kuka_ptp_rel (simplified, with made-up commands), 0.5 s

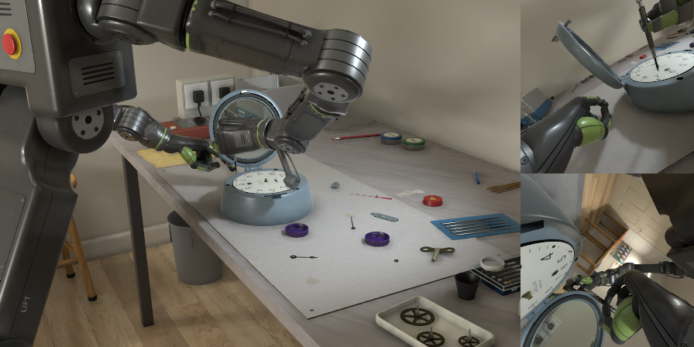R joints 60 58 -104 103 6 36 -48, 402 -80 162, 67 74 -11, -74 65 -14, 0, tips 18 37 106, 20 52 108, 7 45 63, -10 43 56, -22 42 51. L joints 37 40 -80 98 1 -24 69, 449 43 26, 15 -34 -93, -83 47 -31, 0, tips 33 -78 94, 29 -110 122, 5 -40 64, -10 -38 59, -22 -37 54. Torso joints 473. Base. Camera -638 -989 554, 74 59 -33, 61 -79 -4

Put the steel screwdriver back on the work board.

R: PTP_REL {A1 0.10, A2 0.82, A3 0.52, A4 1.63, A5 0.45, A6 -1.61, A7 0.20}
L: PTP_REL {A1 0.03, A2 -0.02, A3 -0.02, A4 -0.05, A5 0.03, A6 0.03, A7 0.00}
